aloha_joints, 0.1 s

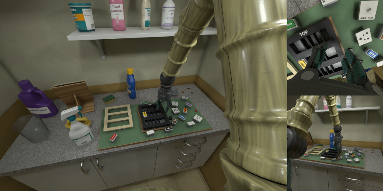R joints 144 5 -7 115 1 -29 34, 661 -307 102, -1 2 -100, -68 -73 -1, 54. Torso joints 666. Base. Head -15 38. Camera 134 -23 658, 76 -21 -61, -27 -96 0
[2.508, 0.095, -0.115, 2.010, 0.013, -0.501, 0.593, 0.48, 0.666, 0.000, 0.000, 0.000, -0.269, 0.659]

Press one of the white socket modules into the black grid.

[2.511, 0.222, -0.130, 1.984, -0.184, -0.523, 0.312, 0.48, 0.666, 0.000, 0.000, 0.000, -0.269, 0.659]
